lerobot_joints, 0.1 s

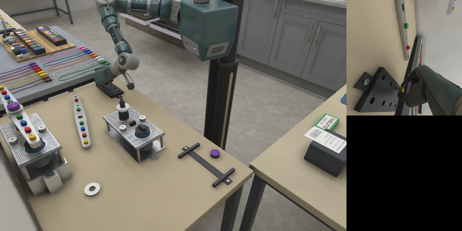R joints 100 28 -129 121 45 -101 85, 476 -180 836, -2 -72 -69, 100 -1 -1, 4, tips 15 33 125, 16 60 126, 7 44 67, -10 41 60, -22 40 54. Torso joints 623. Base. Camera 666 937 1458, -36 -71 -60, -89 46 -1
{"j1.pos": 100.5, "j2.pos": 28.0, "j3.pos": -129.2, "j4.pos": 120.8, "j5.pos": 44.8, "j6.pos": -101.2, "j7.pos": 84.7, "grip.pos": 4, "thumb_x.pos": 15.4, "thumb_y.pos": 33.0, "thumb_z.pos": 124.5, "index_x.pos": 16.1, "index_y.pos": 59.7, "index_z.pos": 125.7, "middle_x.pos": 6.7, "middle_y.pos": 44.1, "middle_z.pos": 67.3, "ring_x.pos": -10.1, "ring_y.pos": 41.3, "ring_z.pos": 59.7, "little_x.pos": -21.7, "little_y.pos": 40.1, "little_z.pos": 54.3, "t1.pos": 622.7, "forward.pos": 0.0, "left.pos": 0.0, "turn_left.pos": 0.0}

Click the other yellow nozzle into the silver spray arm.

{"j1.pos": 100.1, "j2.pos": 28.0, "j3.pos": -129.2, "j4.pos": 120.5, "j5.pos": 44.5, "j6.pos": -100.9, "j7.pos": 84.7, "grip.pos": 0, "thumb_x.pos": 16.1, "thumb_y.pos": 38.1, "thumb_z.pos": 123.4, "index_x.pos": 16.7, "index_y.pos": 55.0, "index_z.pos": 124.4, "middle_x.pos": 6.6, "middle_y.pos": 44.2, "middle_z.pos": 67.4, "ring_x.pos": -10.3, "ring_y.pos": 41.6, "ring_z.pos": 59.2, "little_x.pos": -21.2, "little_y.pos": 40.5, "little_z.pos": 54.2, "t1.pos": 622.7, "forward.pos": 0.0, "left.pos": 0.0, "turn_left.pos": 0.0}
